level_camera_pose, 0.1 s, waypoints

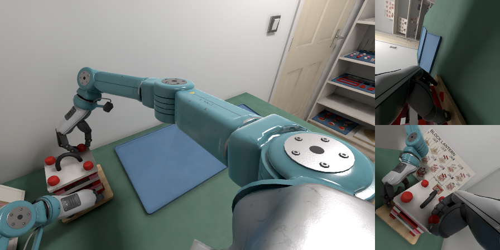R -351 413 431, 0 100 -1, -80 0 -60, 21, tips 15 29 124, 24 64 126, 6 64 125. L -313 536 298, -29 86 43, -81 2 -58, 47, tips 10 -5 123, 13 -89 125, 6 -43 73. Base. Head -59 37. Camera 560, 0 60 80, 100 0 0
R412603358500600499420500440021t500500500i500500500m500500500 L422634324471586543419502442047t500500500i500500500m500500500 B500500500 E500500

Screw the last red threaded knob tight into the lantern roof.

R412603358500600500412500453003t501512497i499497499m500495498 L422637324472587541418501442046t505499501i503502500m500500499 E501500
